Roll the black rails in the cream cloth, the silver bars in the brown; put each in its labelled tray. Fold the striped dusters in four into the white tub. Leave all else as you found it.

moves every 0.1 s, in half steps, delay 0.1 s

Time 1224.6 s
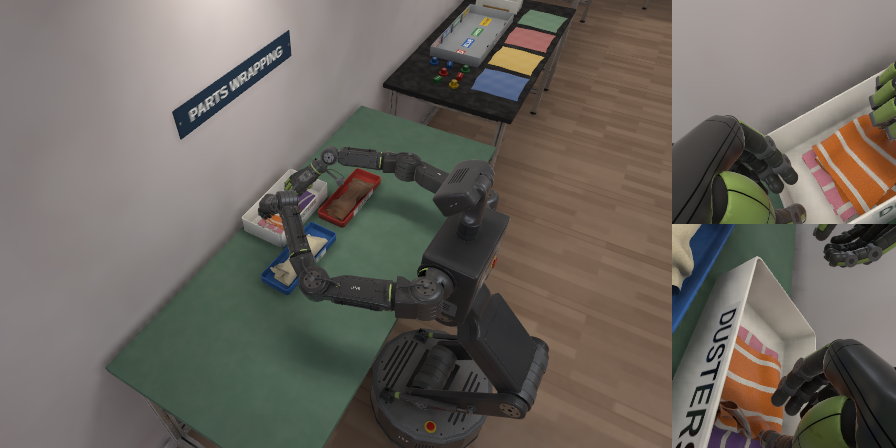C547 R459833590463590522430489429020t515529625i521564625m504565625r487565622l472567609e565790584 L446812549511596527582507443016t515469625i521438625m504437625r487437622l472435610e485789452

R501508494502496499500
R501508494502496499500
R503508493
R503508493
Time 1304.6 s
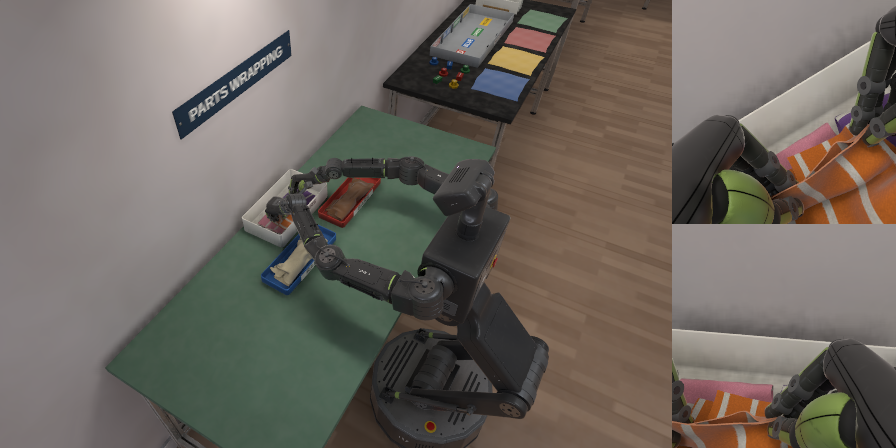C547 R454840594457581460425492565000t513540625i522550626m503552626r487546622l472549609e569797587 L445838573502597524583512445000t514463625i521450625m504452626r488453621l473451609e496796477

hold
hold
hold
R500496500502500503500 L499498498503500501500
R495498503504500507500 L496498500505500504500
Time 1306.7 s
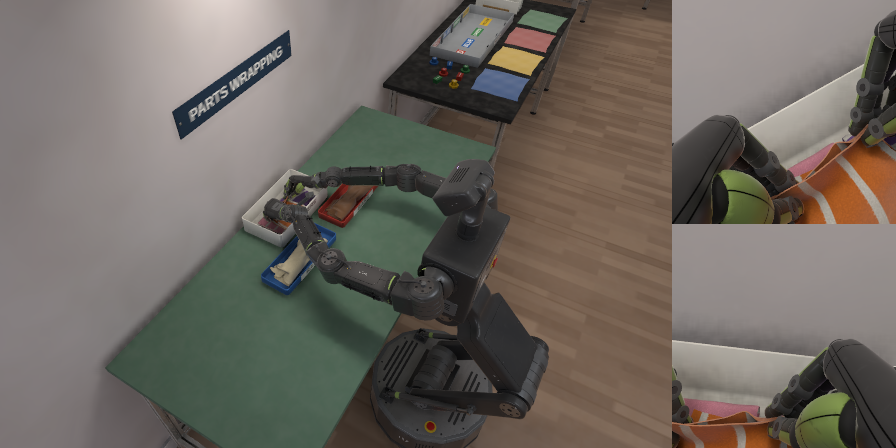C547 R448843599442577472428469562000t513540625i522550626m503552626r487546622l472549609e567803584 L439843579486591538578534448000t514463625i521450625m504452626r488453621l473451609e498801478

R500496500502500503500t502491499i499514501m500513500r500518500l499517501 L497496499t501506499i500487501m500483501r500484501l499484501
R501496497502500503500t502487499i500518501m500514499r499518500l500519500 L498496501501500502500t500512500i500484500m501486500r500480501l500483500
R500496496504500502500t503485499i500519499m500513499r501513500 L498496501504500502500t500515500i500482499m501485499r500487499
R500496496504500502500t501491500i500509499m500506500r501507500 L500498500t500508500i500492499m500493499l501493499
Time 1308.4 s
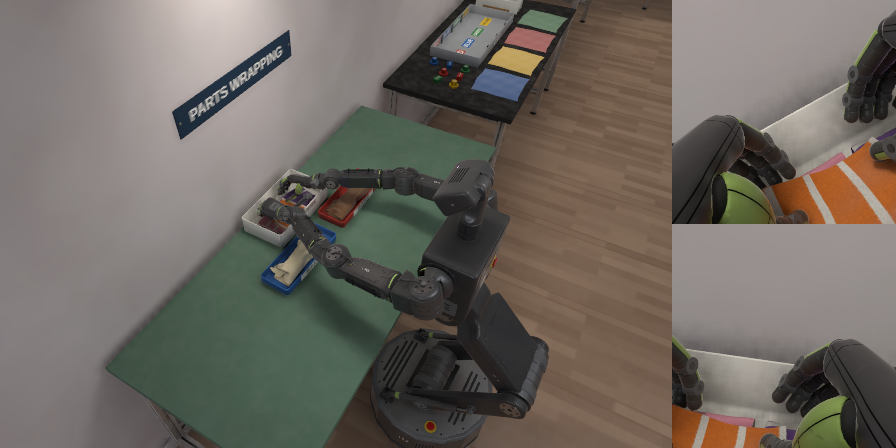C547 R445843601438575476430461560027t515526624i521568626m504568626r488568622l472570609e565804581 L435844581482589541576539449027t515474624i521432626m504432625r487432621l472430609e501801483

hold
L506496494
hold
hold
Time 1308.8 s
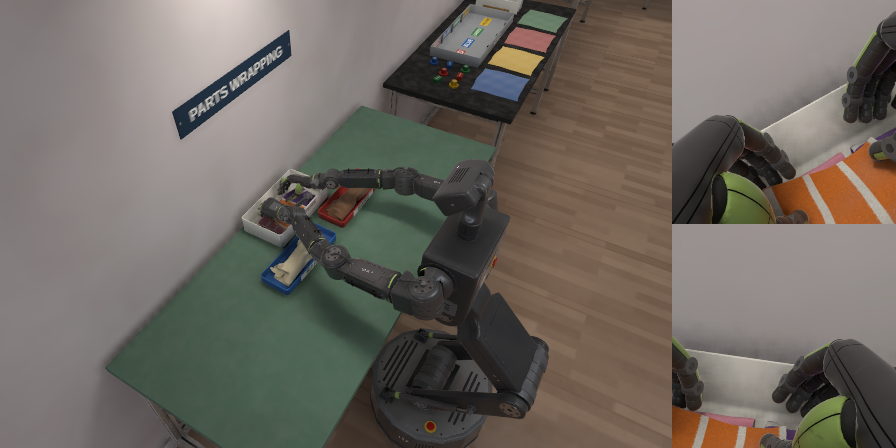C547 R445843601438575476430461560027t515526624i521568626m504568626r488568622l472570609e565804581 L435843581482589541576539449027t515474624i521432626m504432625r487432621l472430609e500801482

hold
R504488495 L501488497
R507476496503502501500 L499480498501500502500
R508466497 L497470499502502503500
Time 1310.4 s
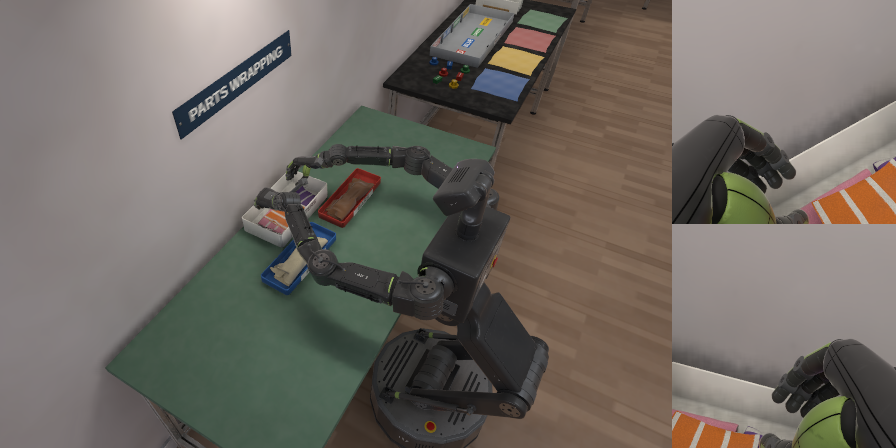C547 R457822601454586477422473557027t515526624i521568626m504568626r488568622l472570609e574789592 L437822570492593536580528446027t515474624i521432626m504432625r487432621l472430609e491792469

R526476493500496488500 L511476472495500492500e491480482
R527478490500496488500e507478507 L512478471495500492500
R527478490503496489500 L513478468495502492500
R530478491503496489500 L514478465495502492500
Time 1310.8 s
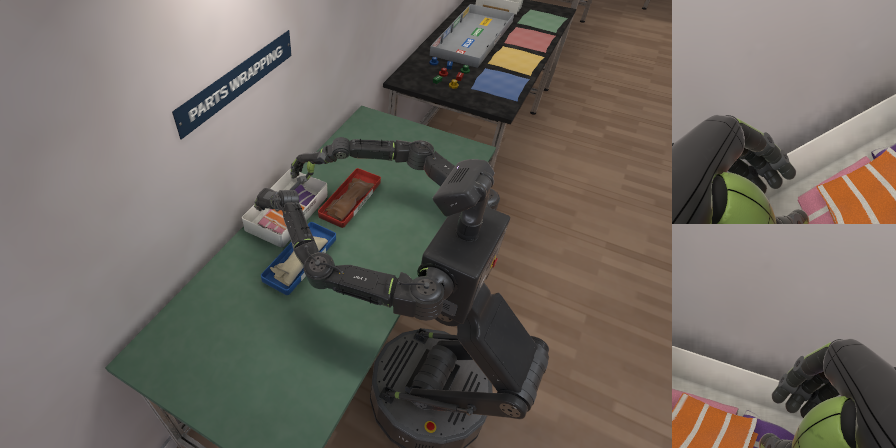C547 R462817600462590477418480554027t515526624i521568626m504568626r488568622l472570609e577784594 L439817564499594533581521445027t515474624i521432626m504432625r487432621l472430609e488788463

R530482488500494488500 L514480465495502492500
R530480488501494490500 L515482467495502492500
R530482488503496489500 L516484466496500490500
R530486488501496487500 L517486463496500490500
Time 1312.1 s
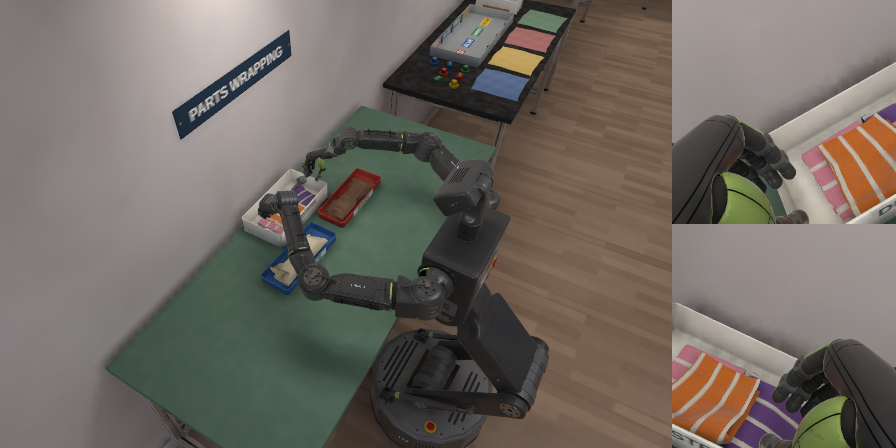C547 R475812596479595477413493549027t515526624i521568626m504568626r488568622l472570609e583778598 L446812549511596526582507443027t515474624i521432626m504432625r487432621l472430609e485785451

hold
L500498500
hold
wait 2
R515494493502500499500t500488500i500512500m500512500r500512500l501511500 L507494484t500512500i500488500m500488500r500488500l501489500
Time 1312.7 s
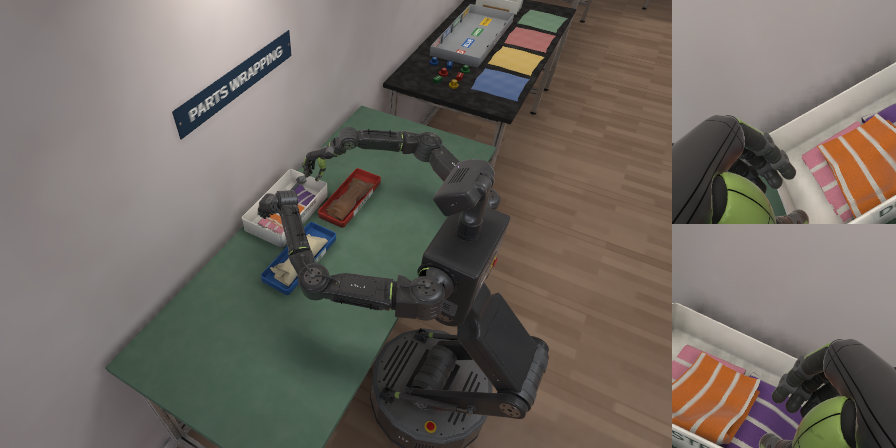C547 R475812596479595477413493549027t515526624i521568626m504568626r488568622l472570609e583778598 L445812549511596526582507443027t515474624i521432626m504432625r487432621l472430609e485785451

R527492490503500498500t500476500i500523500m500522500r500522500l500523498 L513492468497498499500t500524500i500477500m500477500r501480501l500477498
R538488486502502496500t500469500i500533499m500531500r500527501l498528495 L521488454496498500500t500531500i500467499m500468500r501468501l498471495
R546486483503502493500t500473499m500526500r500523500l500522493e528482511 L525484446496498500500t500527499m500473500r500474500l500478493
R549486484503502493500t500483498m500518499r500515499l501512495 L525486442494498499500t500517498m500483499r500482499l501488495
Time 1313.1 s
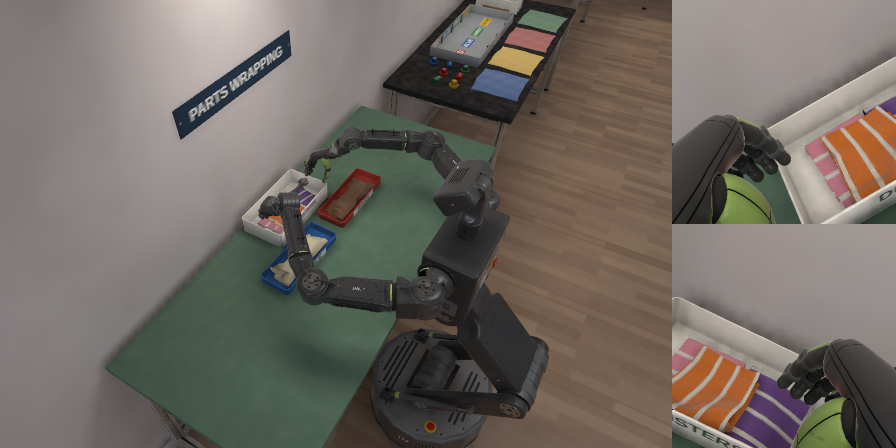C547 R480810594480596478413493549069t515505625i521590626m504588626r488589623l472592608e587777600 L448810544510596525582506443070t515495625i521410626m504411626r488412623l472408608e484785445

R550486485503502493500i500506499r500511499l501506497 L525488442493498500500i500494498r500492499l501495497
R551490487503502493500 L526488444493498500500i500497499l500498499e501488452
R553490486503502493500 L527488445494498499500
R553492486503502493500 L526490444494498499500
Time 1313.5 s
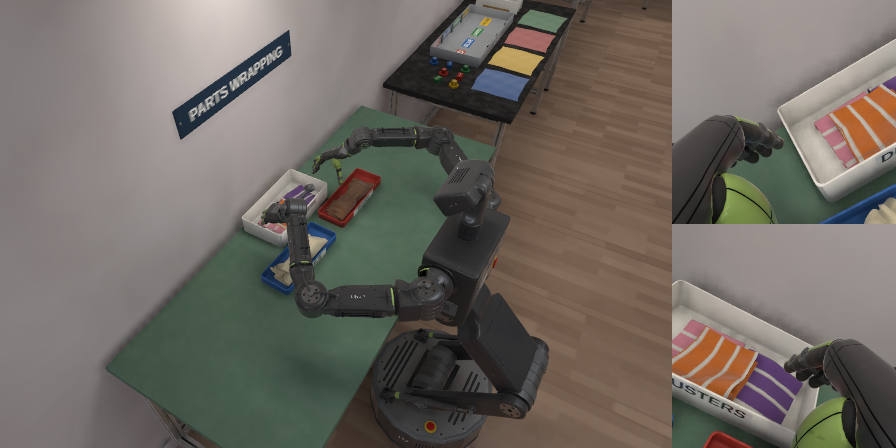C547 R491808591484597481414496551096t515488623i521606624m503606625r488606622l472604602e595773603 L453808531510597521583504445096t515512623i521395624m504394625r488393622l472396602e483784434

R553492486503502493500 L526492444493496500500
R553492486505502492500 L529494444493498500500
R554494488505502492500 L529494444494498499500
R554498488504502495500 L529496444496498500500
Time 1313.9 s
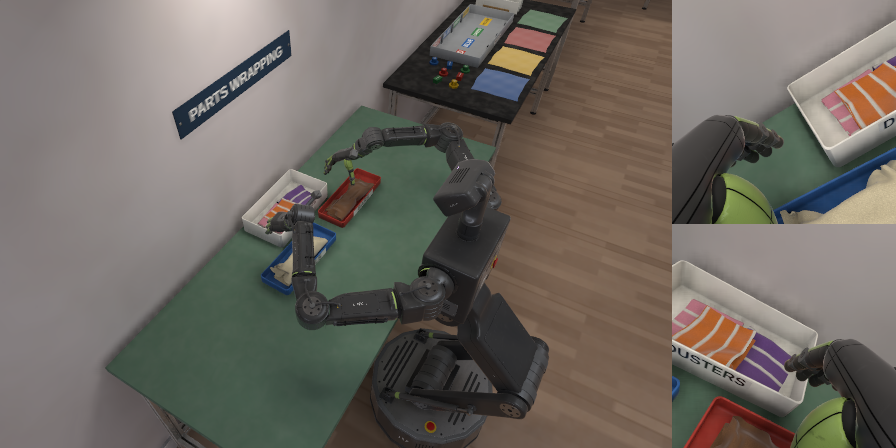C547 R503807589489598484415498552096t515488623i521606624m503606625r488607622l472604602e603772605 L459807519509598517584501446096t515512623i521394624m504394625r488393622l472396602e484783423

R554498488504500495500e539494506 L529498444494500501500
R556498488504500495500e541492505 L529498444494500501500
R557498490504500495500 L529496444495500503500
R557500490503500498500 L530496446495500503500
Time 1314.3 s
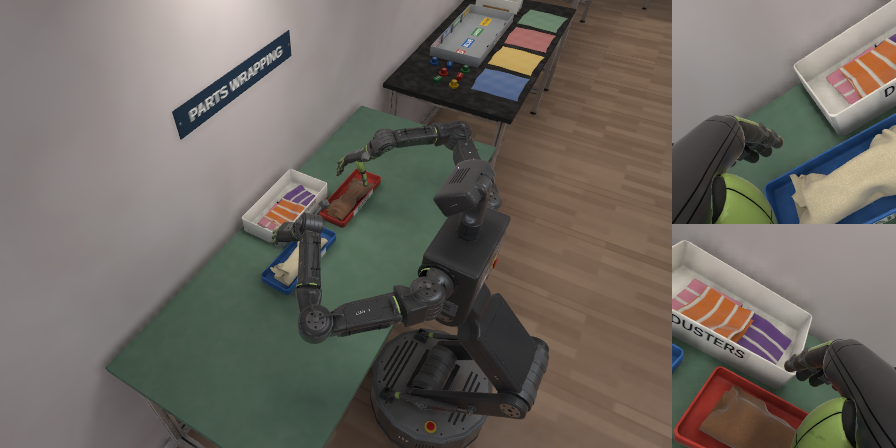C547 R515806586492599488415499553096t515488623i521606624m503606625r488607622l472604602e612771606 L465807506508599513585500447096t515512623i521394624m504394625r488393622l472396602e486783413

R560498491503500498500 L530498446494500501500
R561498492504500495500 L530498446494500501500
R557498493504500495500 L530498446
R545498493503500498500 L525498456497502502500e520490464
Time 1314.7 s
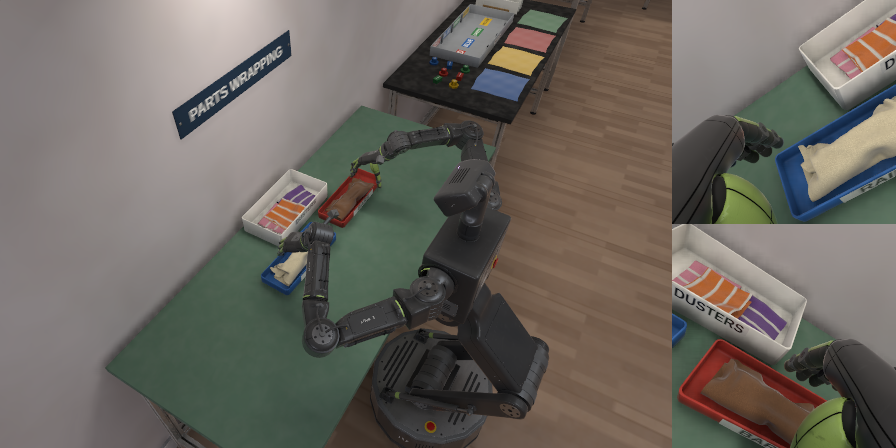C547 R528806585494599491415500553096t515488623i521606624m503606625r488607622l472604602e622772607 L471806494505599509585500448096t515512623i521394624m504394625r488393622l472396602e490782403

R533498496 L517498471
R518500498 L509498487
R504500500501498497500 L502500496
hold
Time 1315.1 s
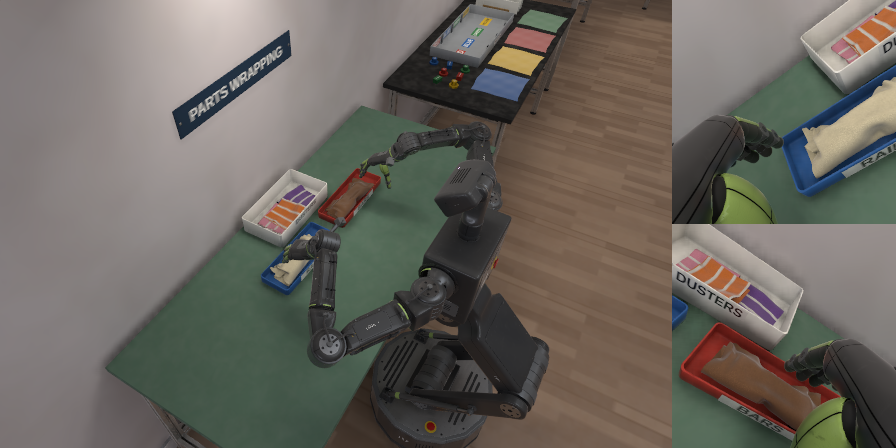C547 R535806584494600493415499553096t515488623i521606624m503606625r488607622l472604602e628773606 L475806487504600508585501447096t515512623i521394624m504394625r488393622l472396602e493781396

R501498497500500500500
hold
hold
hold
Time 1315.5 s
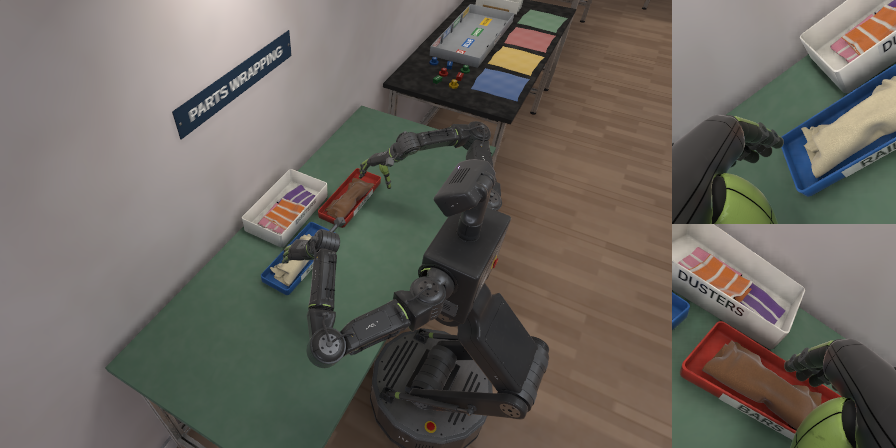C547 R535806584495600493415500553096t515488623i521606624m503606625r488607622l472604602e627773606 L475807487505600508585500447096t515512623i521394624m504394625r488393622l472396602e494781396

hold
R501498502
R501498502
hold
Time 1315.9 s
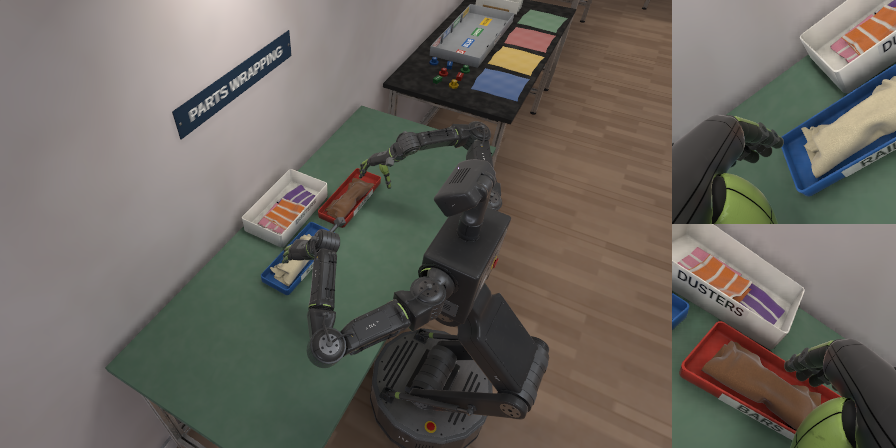C547 R535806584495600493415500553096t515488623i521606624m503606625r488607622l472604602e627773606 L475807487505600508585500447096t515512623i521394624m504394625r488393622l472396602e493781396

hold
hold
hold
hold
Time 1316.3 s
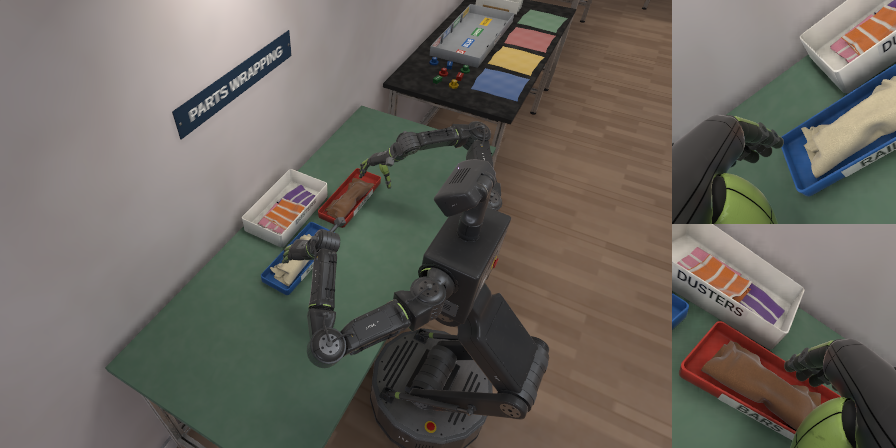C547 R535806584495600493415500553096t515488623i521606624m503606625r488607622l472604602e627773606 L475807487505600508585500447096t515512623i521394624m504394625r488393622l472396602e493781396

hold
hold
hold
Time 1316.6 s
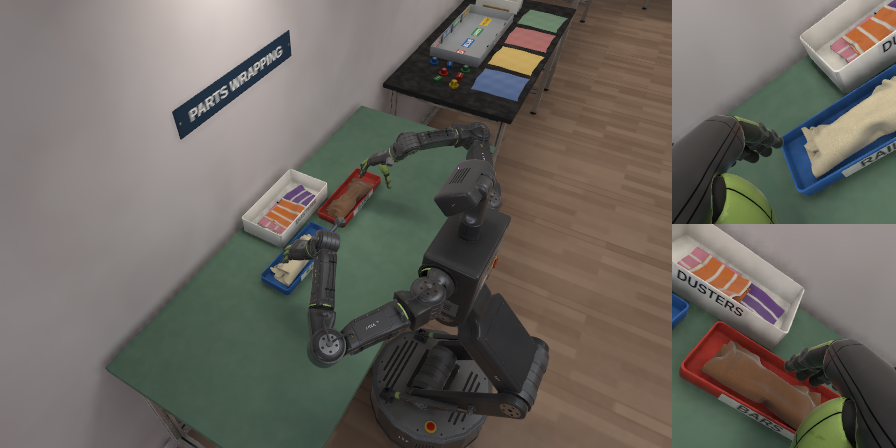C547 R535806584495600493415500553096t515488623i521606624m503606625r488607622l472604602e627773606 L475807487505600508585500447096t515512623i521394624m504394625r488393622l472396602e493781396

hold
hold
hold
hold
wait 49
done
